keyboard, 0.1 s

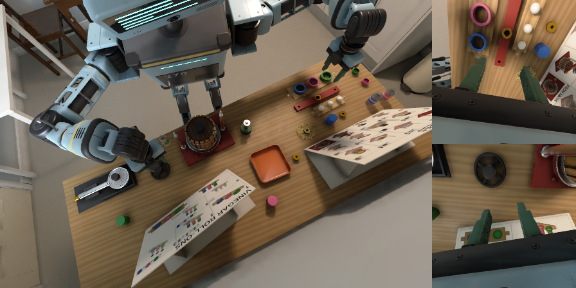R -273 677 182, 0 100 -1, 77 0 64, 42. L 394 653 524, -1 100 0, 45 1 -89, 57. Base. Camera 851, -8 93 35, 100 9 0

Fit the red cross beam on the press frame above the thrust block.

L> d5 f25 w2
